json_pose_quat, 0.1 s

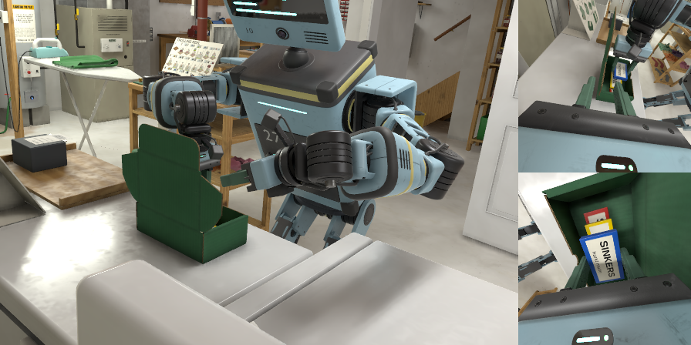R 533 53 92, -1 1 -100, 100 1 -1, 54. L 607 241 213, 1 -91 -41, -100 -2 1, 34. Base. Camera 1234 807 517, -73 -60 -33, -65 76 7
{"right": {"position": [0.533, 0.053, 0.092], "rotation": [0.005, -0.702, -0.712, 0.000], "gripper": 0.054}, "left": {"position": [0.607, 0.241, 0.213], "rotation": [0.382, 0.602, -0.587, 0.383], "gripper": 0.034}, "base": [0.000, 0.000, 0.000]}

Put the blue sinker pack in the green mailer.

{"right": {"position": [0.532, 0.055, 0.069], "rotation": [0.005, -0.699, -0.715, 0.000], "gripper": 0.045}}
